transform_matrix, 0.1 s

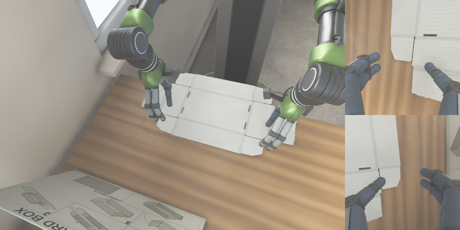R 521 -132 96, 37 31 -88, 92 1 39, 63, tips 0 -40 146, 12 40 147, -12 40 147. L 488 176 60, 35 -28 -89, -93 -1 -37, 81, tips 0 50 146, 12 -48 147, -12 -48 147. Base. Camera 871 96 704, -47 -27 -84, -36 93 -10
right matrix: -0.125 0.920 0.372 0.521 0.952 0.005 0.306 -0.132 0.279 0.392 -0.876 0.096; gripper: 0.063; thumb: 0.000 -0.040 0.146; index: 0.012 0.040 0.147; middle: -0.012 0.040 0.147
left matrix: -0.094 -0.931 0.353 0.488 -0.961 -0.008 -0.278 0.176 0.261 -0.365 -0.893 0.060; gripper: 0.081; thumb: 0.000 0.050 0.146; index: 0.012 -0.048 0.147; middle: -0.012 -0.048 0.147
base: 0.000 0.000 0.000

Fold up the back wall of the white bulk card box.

right matrix: -0.128 0.935 0.330 0.504 0.936 0.005 0.352 -0.086 0.328 0.354 -0.876 0.129; gripper: 0.058; thumb: 0.000 -0.037 0.146; index: 0.012 0.036 0.147; middle: -0.012 0.036 0.147
left matrix: -0.081 -0.957 0.280 0.443 -0.957 -0.003 -0.289 0.126 0.278 -0.292 -0.915 0.052
